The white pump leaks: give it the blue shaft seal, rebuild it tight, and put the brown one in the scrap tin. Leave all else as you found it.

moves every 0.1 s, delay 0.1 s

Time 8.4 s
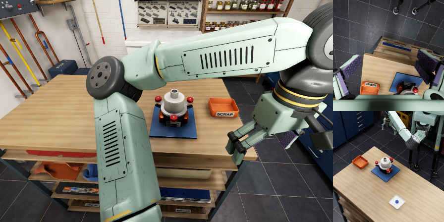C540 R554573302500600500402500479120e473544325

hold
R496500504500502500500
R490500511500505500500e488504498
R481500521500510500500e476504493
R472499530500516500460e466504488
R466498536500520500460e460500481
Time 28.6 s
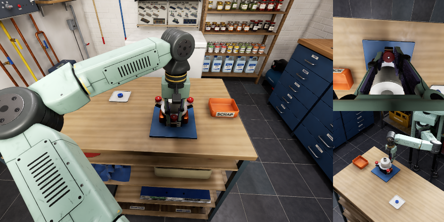C540 R508591351500600500401500489026e434548302

R501500500500439500500e501495498
R501500500500439500500e500500500
R501500500500440500500e500502501
R501500500500439500500e500500500
R501500500500440500500e500501501
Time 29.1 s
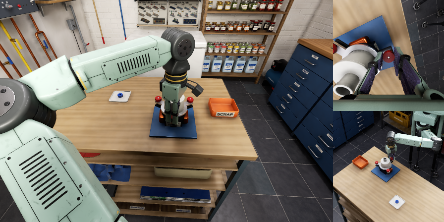C540 R508591351500600500468500405026e435544300

R501500500500440500500e500498499
R501500500500439500500e500500500
R501500500500440500500e500501500
R501500500500441500500e500499499
R501500500500440500500e500500500
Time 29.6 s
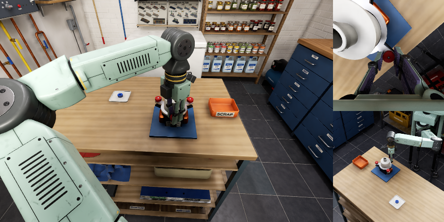C540 R508591351500600500572500431026e435543300

R501500500500438500500e499501501
R501500500500440500500e499502501
R501500500500440500500e500502501
R501500500500439500500e501499500
R501500500500439500500e500501501
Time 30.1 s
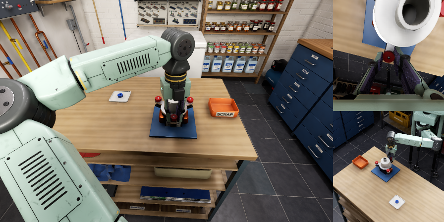C540 R508591351500600500594500534026e435543300

R501500500500440500500e500498499
R501500500500444500500e500501501
R501500500500463500500
R501500500500486500500
hold
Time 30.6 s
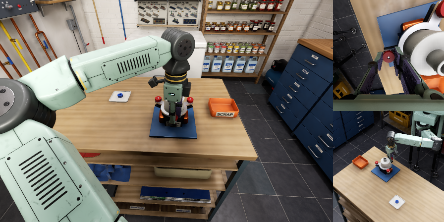C540 R508591351500600500524500597026e435543300

hold
R501500500500506500510
R501500500500515500506
R500500500500534500500e498517508
R499500500500552500500
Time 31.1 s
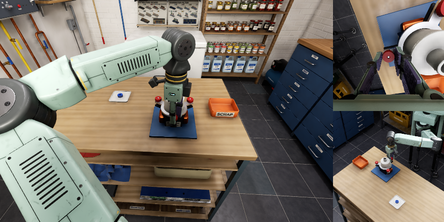C540 R508591351500600500531500595032e435544300

R499501501500560500500
R500500500500560500500e499509504
R501500500500560500500e500504502
R500500500500560500500e500500500
R500500501500560500500e500498499
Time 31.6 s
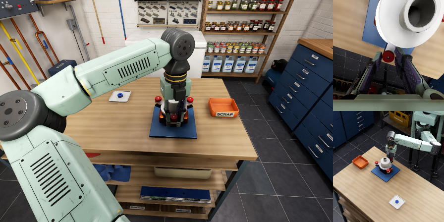C540 R508591351500600500598500520032e434552304

R499500500500560500500e500498499
R500500500500561500500e500501501
R500500500500560500500e500502501
R501500500500561500500e500498499
R500500500500562500500e500500500
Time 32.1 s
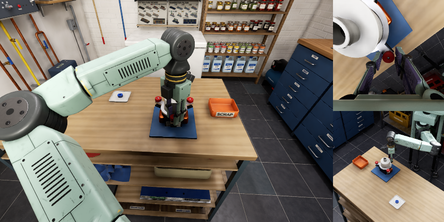C540 R508591351500600500562500421032e434552304

R500500500500560500500e500497499
R500500500500559500500e500503501
R500500500500561500500e500500500
R500500500500561500500e500500500
R500500500500562500500e500498499
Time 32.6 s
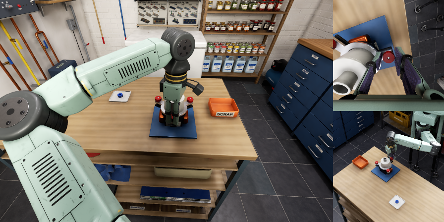C540 R508591351500600500456500410032e434552304

R501500500500560500500e500502501
R500500500500561500500e500500500
R500500499500561500500e500496498
R500500499500560500500e500500500
R500500500500557500485
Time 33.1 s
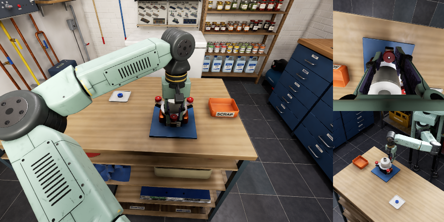C540 R508591351500600500400500503032e434551304

R500500501500539500500
R500500500500515500500
R501500500500481500500
R501500500500454500500e500480491
R501500500500440500500
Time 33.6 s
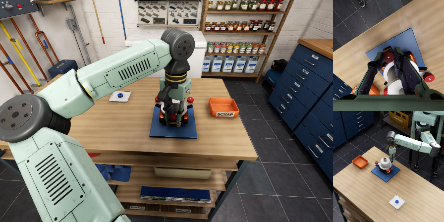C540 R508591351500600500411500546026e434554305

R501500500500438500500
R501500500500438500500e503481491
R501500500500439500500e502489495
R501500500500439500500e501499500
R501500500500439500500e502497500
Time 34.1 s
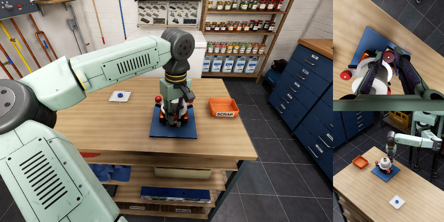C540 R508591351500600500419500441026e435544300

R501500500500439500500e501500501
R501500500500440500500e501499500
R501500500500439500500e500499500
R501500500500439500500e500501501
R501500500500440499500e500498499
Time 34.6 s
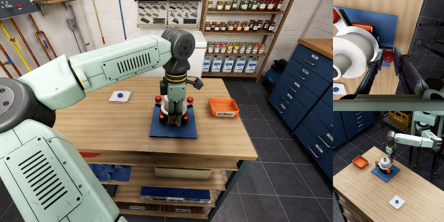C540 R508591351500600500519500402026e435543300

R501500500500440499500e500500500
R501500500500439500500e500503502
R501500500500439499500e500502501
R501500500500439499500e499502500
R501500500500440500500e500498499
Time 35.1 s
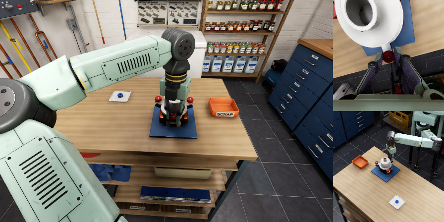C540 R508591351500600500597500475026e435543300

R501500500500440500500e500501500
R501500500500439499500e500499499
R501499500500438500500e500499499
R501498500500444500500e500504503
R501497500500464500500e498508504
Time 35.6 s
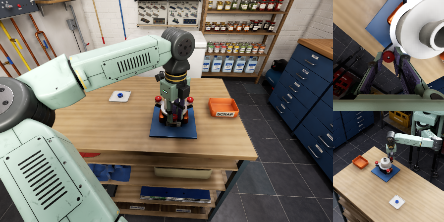C540 R508591351500600500565500576026e435543300

R501497500501487500500
hold
hold
R501499500500488500500
R501500500500476500500
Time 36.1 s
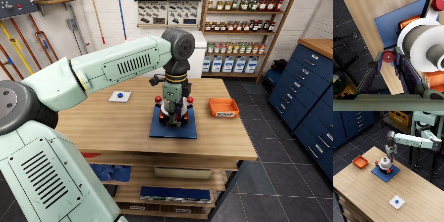C540 R508591351500600500537500593026e435545301

R501500500500471500500
R500500500500471499500
R501499500500471499500e500498498
R501498500500473500500e499506503
R501498500500482500500
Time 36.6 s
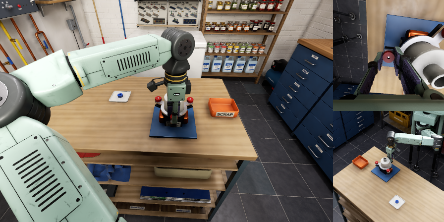C540 R508591351500600500488500599026e435540298

hold
hold
hold
R500491500
R500481500500502500500
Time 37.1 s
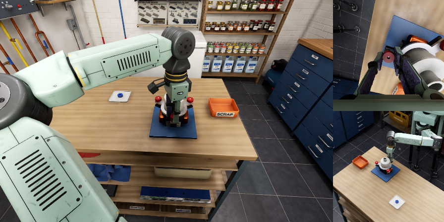C540 R508590351500600500472500596026e435540299

R498469500500510500500e503495500
R495461500500519500500e503497501
R486461501500532500500e500502501
R478469501500542501500e495510502
R468485502500549501500e487517498
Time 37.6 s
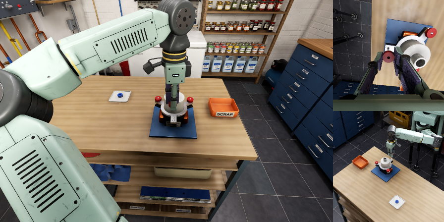C540 R505574351501600500499500600026e436539298

R461502503500551501500e482516489
R460516503500551501500e480511480
R461523502500552501500e480509477
R465527502500550500500e481511479
R467530502500551500500e483512481
